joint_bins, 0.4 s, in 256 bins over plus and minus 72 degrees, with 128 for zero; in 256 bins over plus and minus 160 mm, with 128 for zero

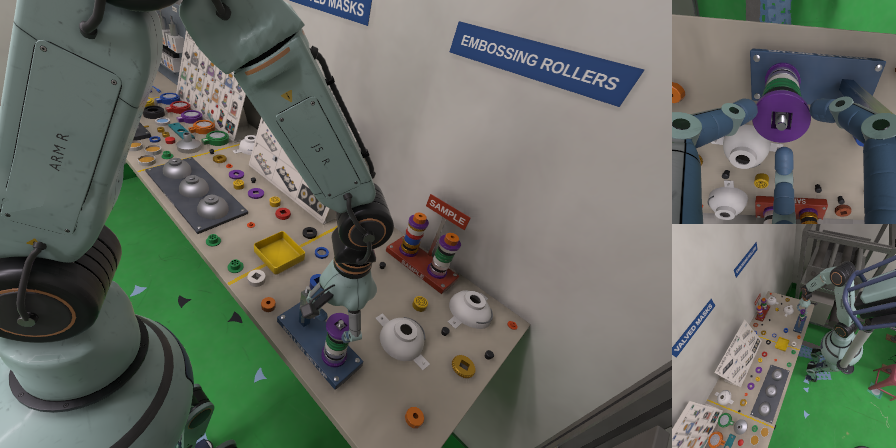R joints 30 14 128 7 32 -100, 314 -186 148, 1 0 -100, 43 90 0, 50, tips 0 -34 146, 29 17 146, -28 16 146. Torso joints 288. Base. Camera 24 -400 678, 57 51 -65, 73 -67 11

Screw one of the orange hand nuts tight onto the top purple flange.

128 125 127 127 132 128 98 128 128 128 128 128 128 128 128 128 128 128 128 128
